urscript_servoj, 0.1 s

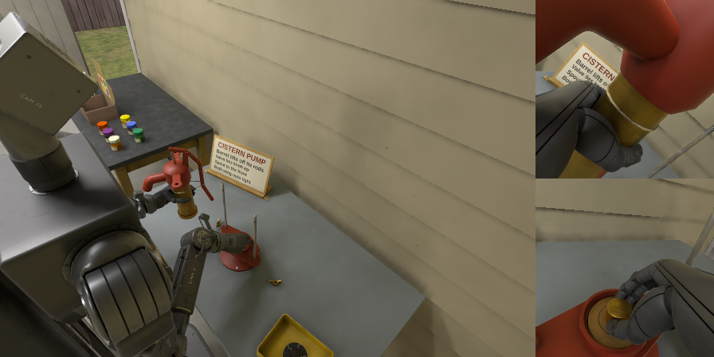R joints -5 0 -46 103 -48 -69 101, 422 26 85, 43 33 -84, 74 -66 12, 23, tips 13 21 105, 20 57 105, 5 56 105, -9 36 47, -18 35 43. L joints -33 59 -33 133 100 52 16, 348 202 215, 73 -67 -12, -68 -73 0, 31, tips 12 -18 102, 16 -67 106, 4 -58 105, -10 -64 102, -25 -79 90. Torso joints 805. Base. Camera 83 -470 893, 51 56 -66, 76 -65 4
servoj([-0.0921, -0.0058, -0.8024, 1.7948, -0.8449, -1.2058, 1.7656]) # right
rq_move(183) # right
set_thumb([0.013, 0.021, 0.105]) # right
set_index([0.020, 0.057, 0.105]) # right
set_middle([0.005, 0.056, 0.105]) # right
set_ring([-0.009, 0.036, 0.047]) # right
set_little([-0.018, 0.035, 0.043]) # right
servoj([-0.5766, 1.0306, -0.5779, 2.3167, 1.7503, 0.8999, 0.2812]) # left
rq_move(156) # left
set_thumb([0.012, -0.018, 0.102]) # left
set_index([0.016, -0.067, 0.106]) # left
set_middle([0.004, -0.058, 0.105]) # left
set_ring([-0.010, -0.064, 0.102]) # left
set_little([-0.025, -0.079, 0.090]) # left
set_torso([0.805])
set_base([0.000, 0.000, 0.0000])

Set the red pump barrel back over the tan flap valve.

servoj([-0.0941, -0.0044, -0.8032, 1.7953, -0.8461, -1.2044, 1.7679]) # right
rq_move(230) # right
set_thumb([0.013, 0.032, 0.102]) # right
set_index([0.019, 0.052, 0.104]) # right
set_middle([0.005, 0.050, 0.103]) # right
servoj([-0.5839, 1.0427, -0.5728, 2.3357, 1.7787, 0.9048, 0.2485]) # left
rq_move(202) # left
set_thumb([0.017, -0.058, 0.085]) # left
set_index([0.017, -0.053, 0.105]) # left
set_middle([0.004, -0.044, 0.099]) # left
set_ring([-0.010, -0.058, 0.101]) # left
set_little([-0.023, -0.076, 0.091]) # left
set_base([0.000, 0.000, 0.0002])
